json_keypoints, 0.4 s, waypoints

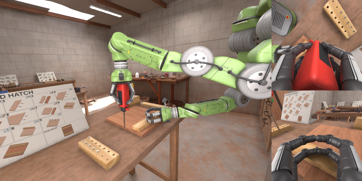R 563 81 64, 96 25 -14, 26 -97 0, 0, tips 18 -7 130, 18 6 130, -18 8 130, -18 -7 130. L 600 242 196, 0 0 -100, 85 52 0, 18, tips 20 16 144, 18 -18 145, -18 -17 145, -18 18 145. Base. Camera 288 699 364, 46 -86 -21, -89 -46 -6
{"right": {"points": [448.3, 50.4, 81.1, 560.5, 90.6, 64.0, 565.7, 71.3, 64.0], "thumb": [18.5, -7.4, 130.3], "index": [18.4, 5.7, 130.0], "middle": [-18.4, 7.8, 130.2], "ring": [-18.4, -7.1, 129.8]}, "left": {"points": [599.4, 241.8, 316.3, 616.2, 251.9, 196.4, 583.7, 231.9, 196.2], "thumb": [20.0, 16.4, 144.5], "index": [18.4, -17.8, 145.2], "middle": [-18.4, -16.8, 144.9], "ring": [-18.4, 17.7, 144.8]}, "base": [0.0, 0.0, 0.000]}

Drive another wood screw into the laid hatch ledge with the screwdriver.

{"right": {"points": [448.0, 50.2, 80.5, 559.8, 91.9, 63.3, 565.7, 69.6, 63.3], "thumb": [18.4, -12.4, 130.3], "index": [18.4, 10.7, 130.0], "middle": [-18.4, 11.8, 130.2], "ring": [-18.4, -12.1, 129.8]}, "left": {"points": [599.1, 241.8, 317.4, 609.7, 248.0, 197.5, 589.7, 235.7, 197.4], "thumb": [17.6, -13.9, 127.2], "index": [22.4, 26.5, 115.2], "middle": [-18.4, 25.9, 116.1], "ring": [-18.4, -25.0, 117.1]}, "base": [-0.1, -0.1, 0.000]}
